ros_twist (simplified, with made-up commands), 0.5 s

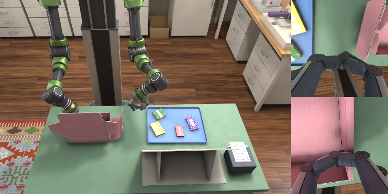R 508 -104 899, 2 -10 -99, 2 -99 10, 0, tips 0 3 136, 12 -22 97, -12 24 145. L 496 265 985, 3 -23 -97, 4 -97 24, 1, tips 0 12 145, 12 22 98, -12 -33 147. Base. Camera 1308 270 1971, -68 4 -74, 4 100 1

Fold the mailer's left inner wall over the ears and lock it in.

right_twist: {linear: {x: 0.000, y: 0.000, z: 0.000}, angular: {x: 0.00, y: 0.00, z: 0.00}}
right_gripper: {position: 0.001}
right_thumb: {thumb_x: 0.000, thumb_y: 0.000, thumb_z: 0.000}
right_index: {index_x: 0.000, index_y: 0.000, index_z: 0.000}
right_middle: {middle_x: 0.000, middle_y: 0.000, middle_z: 0.000}
left_twist: {linear: {x: 0.010, y: -0.121, z: -0.086}, angular: {x: -0.48, y: 0.03, z: -0.06}}
left_gripper: {position: 0.001}
left_thumb: {thumb_x: 0.000, thumb_y: 0.000, thumb_z: 0.000}
left_index: {index_x: 0.000, index_y: 0.000, index_z: 0.000}
left_middle: {middle_x: 0.000, middle_y: 0.000, middle_z: 0.000}
cmd_vel: {linear: {x: 0.000, y: 0.000}, angular: {z: 0.000}}
